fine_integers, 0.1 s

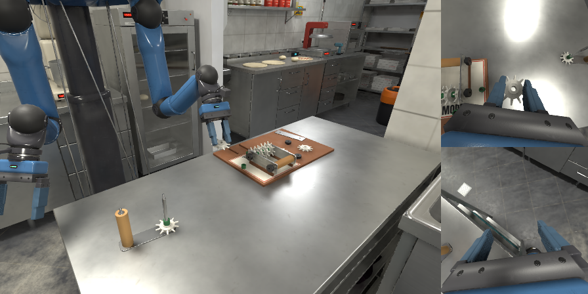R 397 -361 97, 35 -40 -85, -75 -66 0, 94. L 523 187 152, 53 -20 -82, -36 -93 -1, 37. Base. Camera 1068 -338 509, -65 62 -45, 69 72 1
39692,-36123,9720,25648,-11654,7358,9400,52291,18740,15247,28557,-5405,8922,3687,0,0,0

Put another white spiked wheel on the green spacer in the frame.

39687,-36137,9731,25659,-11657,7347,9400,53620,13373,16010,27451,-7366,8666,3102,2,-14,-1
